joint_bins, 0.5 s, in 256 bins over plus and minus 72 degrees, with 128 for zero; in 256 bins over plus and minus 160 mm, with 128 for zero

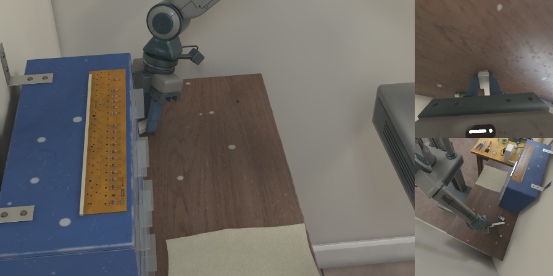R joints -52 68 24 68 -9 37 -57, 291 642 20, -18 27 -95, -83 -56 0, 21. Torso joints 573. Camera -790 608 850, 77 -6 -63, -10 -99 -2

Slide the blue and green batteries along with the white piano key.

128 126 131 134 127 129 116 0 127
